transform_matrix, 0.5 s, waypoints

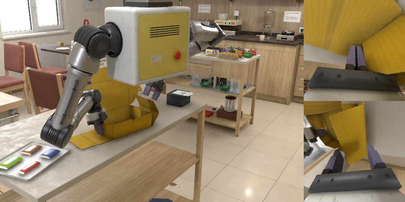R 275 -264 144, 0 56 -83, -3 -83 -56, 62. L 270 69 33, -24 -10 -97, 32 -95 2, 2. Base. Camera -936 857 665, 69 -65 -32, -68 -73 0
right matrix: 1.000 -0.027 -0.001 0.275 -0.021 -0.831 0.556 -0.264 -0.016 -0.556 -0.831 0.144; gripper: 0.062
left matrix: 0.916 0.322 -0.238 0.270 0.306 -0.947 -0.102 0.069 -0.258 0.020 -0.966 0.033; gripper: 0.002
base: 0.000 0.000 0.000

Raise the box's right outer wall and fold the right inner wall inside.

right matrix: 1.000 -0.017 0.013 0.274 -0.021 -0.726 0.688 -0.274 -0.002 -0.688 -0.726 0.112
left matrix: 0.912 0.322 -0.256 0.269 0.307 -0.947 -0.098 0.070 -0.274 0.011 -0.962 0.031; gripper: 0.000
